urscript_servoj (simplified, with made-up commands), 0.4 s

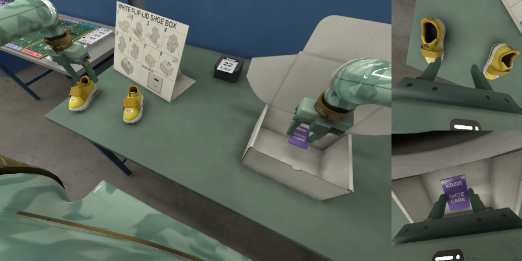R joints 108 32 -109 97 116 -87 93, 529 -151 107, 8 -1 -100, -6 -100 0, 52. L joints 104 81 -99 70 126 -105 36, 435 629 131, -1 -1 -100, 25 -97 1, 71. Torso joints 279. Base. Head 25 55. Camera 156 31 503, 52 24 -82, 42 -91 0
right: servoj([1.8887, 0.5637, -1.9027, 1.6980, 2.0221, -1.5155, 1.6229])
right: rq_move(135)
left: servoj([1.8174, 1.4133, -1.7205, 1.2161, 2.1929, -1.8256, 0.6260])
left: rq_move(91)
set_torso([0.279])
set_base([0.000, 0.000, 0.0000])
set_head([0.4355, 0.9604])

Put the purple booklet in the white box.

right: servoj([1.7336, 0.5365, -1.9353, 1.6304, 1.8492, -1.3826, 1.5807])
right: rq_move(142)
left: servoj([1.7740, 1.2677, -1.7814, 0.7229, 2.2510, -1.7440, 0.2521])
set_base([0.000, 0.000, -0.0003])
